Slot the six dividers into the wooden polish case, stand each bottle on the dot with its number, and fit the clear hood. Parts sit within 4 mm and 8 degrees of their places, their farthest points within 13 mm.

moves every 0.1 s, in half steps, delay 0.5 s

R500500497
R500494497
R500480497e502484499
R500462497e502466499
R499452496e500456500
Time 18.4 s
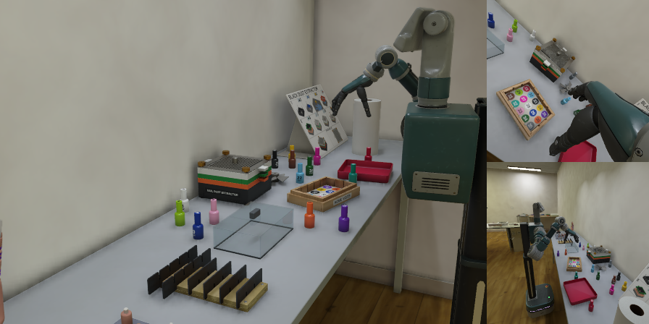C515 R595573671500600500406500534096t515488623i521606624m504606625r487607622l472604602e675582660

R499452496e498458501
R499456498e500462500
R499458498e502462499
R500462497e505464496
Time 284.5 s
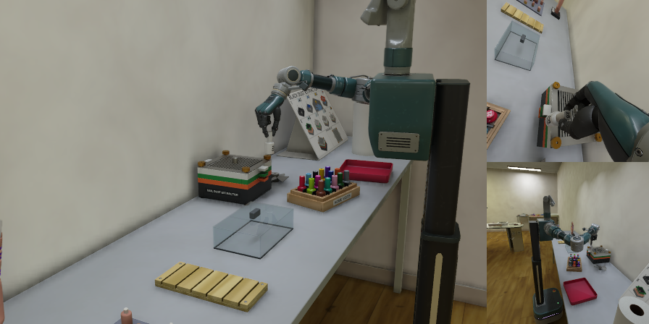C515 R525591675499600500426499433007t515531624i516560625m506545563r489543556l478542551e620558713

R576514478500462500500
R584514472500462500500
R588518467500462500500
R590528463500466500500
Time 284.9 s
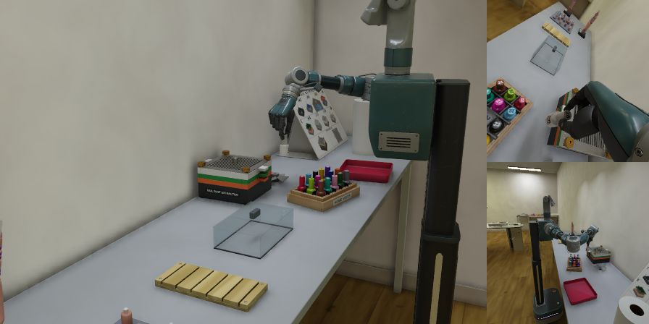C515 R539593673499600500448500415007t515531624i516560625m506545563r489543556l478542551e628556713

R584540462500470497500
R563556471500480497500
R537568480500488500500
R519562488
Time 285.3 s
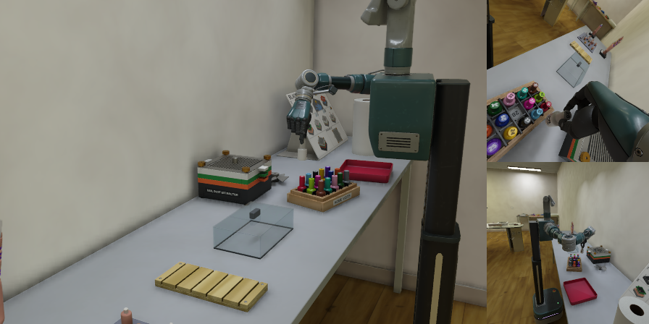C515 R557597668498600500474500403007t515531624i516560625m506545563r489543556l478542551e639551711

R508544494
R503522498
R500506497
hold
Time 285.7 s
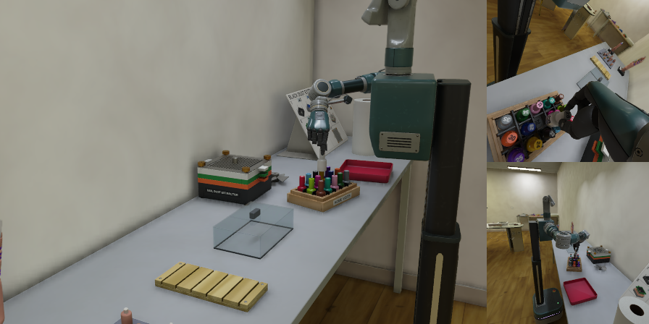C515 R570608662499600500490500401007t515531624i516560625m506545563r489543556l478542551e646547709

hold
R500506497
R502514499502500499500
R502522499
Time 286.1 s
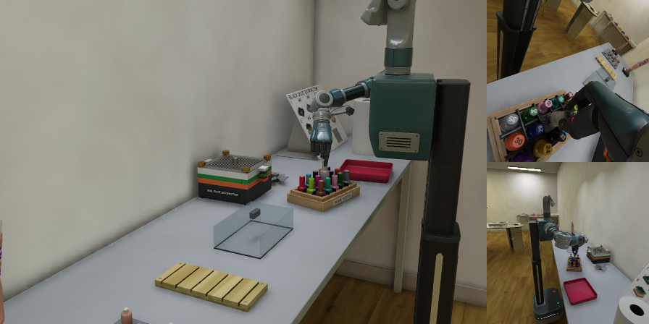C515 R571614662499600500490500400007t515531624i516560625m506545563r489543556l478542551e646547709

R502528499
R502532499
R502532496
R502528496
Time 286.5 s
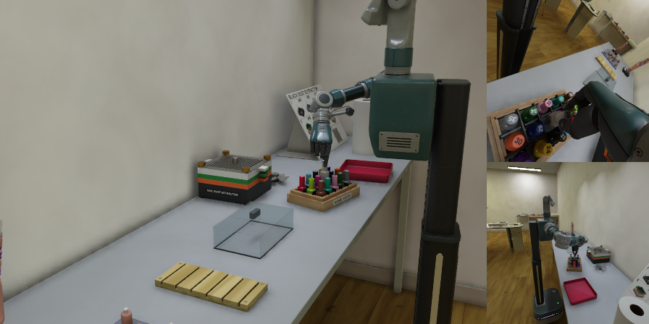C515 R571616662499600500490500400007t515531624i516560625m506545563r489543556l478542551e646548709

R500524497
R502520499
R500514497
R500506497
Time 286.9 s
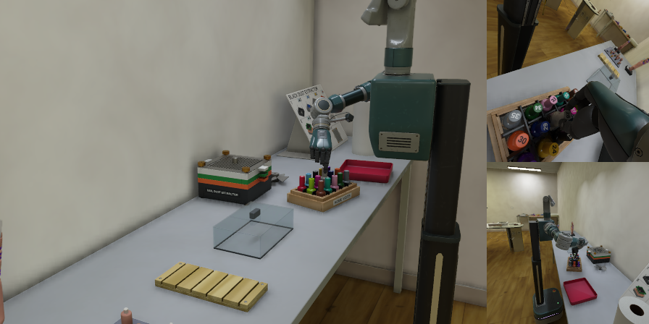C515 R571621662499600500490500400007t515531624i516560625m506545563r489543556l478542551e645549710

Rt502515495i502487496r500501500
hold
hold
R500500497t501507498i501493498
